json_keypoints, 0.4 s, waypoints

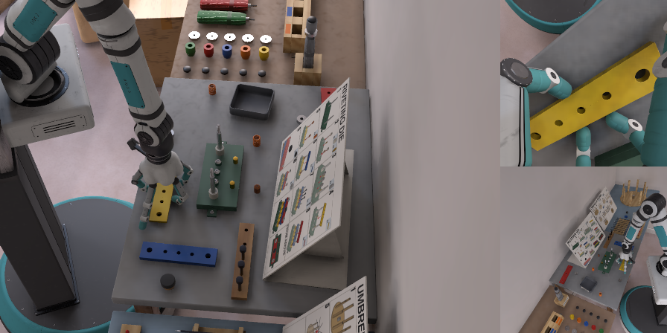R 289 -222 1, 0 0 -100, 92 -39 0, 53, tips 0 -34 134, 113 -37 129, 20 28 134, -20 28 134, -112 -37 129. Base. Camera 191 -1216 1346, 19 59 -79, 95 -31 0
{"arm": {"points": [289.6, -221.4, 121.1, 256.1, -207.4, 1.1, 322.8, -235.9, 1.1], "thumb": [0.0, -34.0, 133.8], "index": [113.3, -36.9, 128.7], "middle": [20.4, 28.0, 134.0], "ring": [-20.4, 27.5, 134.1], "little": [-112.5, -36.7, 129.4]}, "base": [0.0, 0.0, 0.000]}

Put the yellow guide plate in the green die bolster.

{"arm": {"points": [289.7, -221.5, 115.1, 265.8, -211.6, -4.8, 313.1, -231.8, -4.9], "thumb": [0.0, -31.1, 133.4], "index": [112.7, -36.5, 129.5], "middle": [16.6, 23.3, 131.3], "ring": [-17.2, 23.5, 131.9], "little": [-111.5, -36.2, 130.4]}, "base": [-0.4, 0.1, 0.000]}
